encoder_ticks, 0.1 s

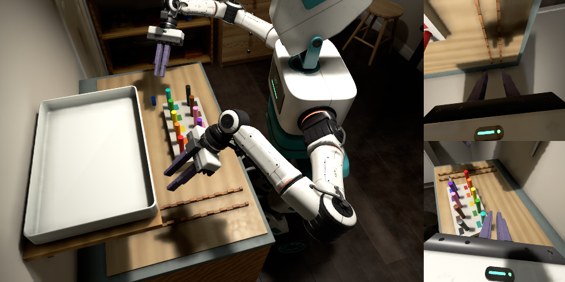R joints 94 50 -72 84 -61 73 -37, 559 -146 208, 21 69 -69, 96 -29 0, 12. L joints 135 70 -111 127 -105 82 -111, 496 329 203, 66 15 -73, -22 98 0, 39. Torso joints 234. Base. Camera 403 792 929, -3 -64 -77, -100 4 0
3117,2620,1225,3007,1350,2882,1625,12,3583,2840,782,3490,849,2980,780,39,234,0,0,2048

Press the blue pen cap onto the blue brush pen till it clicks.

3123,2583,1213,2881,1333,2950,1546,39,3583,2840,781,3490,849,2980,780,39,234,0,0,2048
